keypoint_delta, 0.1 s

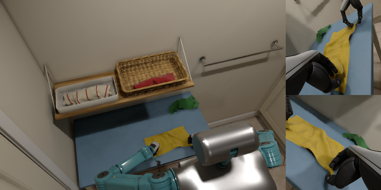R 282 1368 624, -20 98 -8, -34 1 94, 21, tips 16 32 123, 21 66 125, 4 69 125. L 33 1357 570, 0 100 0, -42 0 -91, 15, tips 16 -34 122, 21 -64 124, 4 -65 124. Base. Camera 1386, -3 79 61, 100 3 0

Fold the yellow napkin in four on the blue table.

R499500500498500505501500496t500499501i500497501m500495500 L500500500502500504498500496t500501500i500500500m500501500 B500500500
